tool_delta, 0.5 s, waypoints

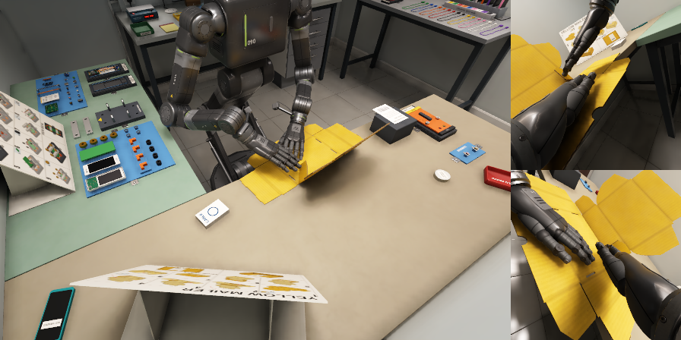R 51 713 700, 13 99 -5, 95 -14 -29, 30, tips 55 104 74, 27 144 97, 4 154 102, -18 145 98, -40 123 85. L 111 769 800, -25 89 -38, 11 41 91, 29, tips 55 -104 74, 27 -143 97, 4 -153 102, -18 -144 98, -40 -123 85. Base. Camera 1524, 0 73 69, 100 1 0

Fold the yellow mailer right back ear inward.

R489547507500500500501t500500500i499500500m501500499r500500500l500500501 L500511513492505498499t500500500i500500500m500500500r502507508l499514513 B500500500
